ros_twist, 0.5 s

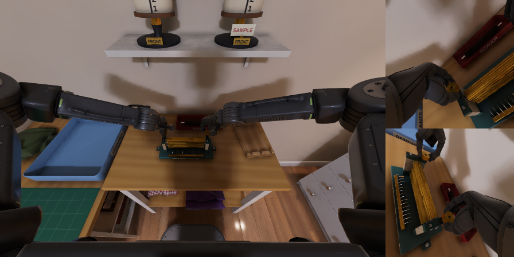R 517 -65 116, -1 -1 -100, 80 60 -1, 17, tips 6 25 103, 21 52 105, 7 56 105, -8 34 49, -18 33 44. L 519 139 117, -1 1 -100, -100 1 1, 18, tips 16 -23 104, 20 -55 106, 5 -53 105, -8 -33 49, -18 -33 44. Base. Head 0 49. Camera 133 2 587, 66 0 -75, 0 -100 0

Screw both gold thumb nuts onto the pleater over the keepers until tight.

right_twist: {linear: {x: 0.000, y: 0.000, z: 0.001}, angular: {x: 0.00, y: -0.01, z: -0.10}}
right_gripper: {position: 0.002}
right_thumb: {thumb_x: 0.008, thumb_y: 0.003, thumb_z: -0.001}
right_index: {index_x: 0.000, index_y: 0.000, index_z: 0.000}
right_middle: {middle_x: -0.002, middle_y: -0.002, middle_z: 0.000}
right_ring: {ring_x: 0.000, ring_y: 0.002, ring_z: -0.002}
right_little: {little_x: 0.000, little_y: 0.000, little_z: 0.000}
left_twist: {linear: {x: 0.001, y: -0.001, z: 0.000}, angular: {x: -0.01, y: -0.02, z: -0.13}}
left_gripper: {position: 0.003}
left_thumb: {thumb_x: -0.004, thumb_y: -0.001, thumb_z: -0.001}
left_index: {index_x: 0.000, index_y: 0.000, index_z: 0.000}
left_middle: {middle_x: 0.000, middle_y: 0.000, middle_z: 0.000}
left_ring: {ring_x: -0.001, ring_y: -0.002, ring_z: -0.001}
left_little: {little_x: -0.001, little_y: -0.004, little_z: -0.003}
cmd_vel: {linear: {x: 0.000, y: 0.000}, angular: {z: 0.000}}
head: {pan: 0.00, tilt: 0.00}
